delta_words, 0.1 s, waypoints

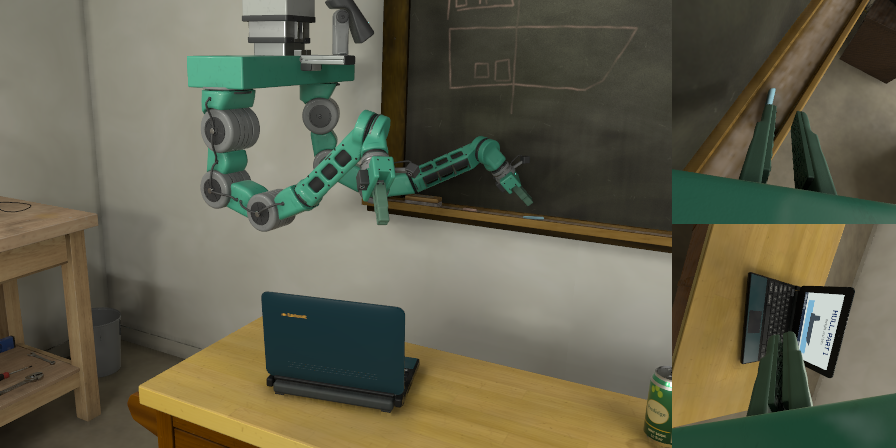R 104 361 1354, 9 75 -66, 18 -66 -73, 2. L 652 492 2149, 69 73 1, -15 16 -98, 18. Base. Camera 634, 0 26 97, 100 -1 0

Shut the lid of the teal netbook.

R left 7 down 1 near 18 cw 4 tipright 3 open 4 L left 17 up 18 near 14 tipaway 1 cw 2 open 40 B500501500
